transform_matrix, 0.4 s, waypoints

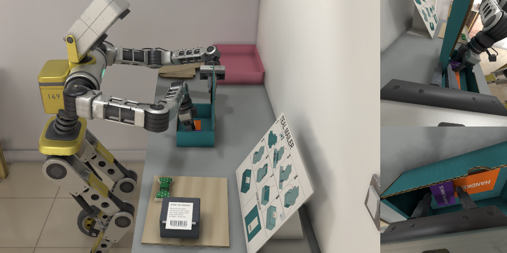R 466 -55 32, 26 -2 -97, 10 100 0, 62. L 559 73 164, -8 -90 -42, -100 9 0, 9. Base. Camera 380 -1558 1001, 4 85 -53, 100 -5 0
right matrix: -0.962 0.096 0.257 0.466 0.093 0.995 -0.023 -0.055 -0.258 0.002 -0.966 0.032; gripper: 0.062
left matrix: -0.036 -0.996 -0.077 0.559 -0.418 0.085 -0.904 0.073 0.908 -0.001 -0.420 0.164; gripper: 0.009
base: 0.000 0.000 0.000

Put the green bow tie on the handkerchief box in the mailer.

right matrix: -0.960 0.109 0.256 0.455 0.105 0.994 -0.030 -0.064 -0.258 -0.002 -0.966 0.100; gripper: 0.058
left matrix: -0.035 -0.997 -0.075 0.559 -0.426 0.083 -0.901 0.074 0.904 0.001 -0.427 0.164
base: 0.000 0.000 -0.001
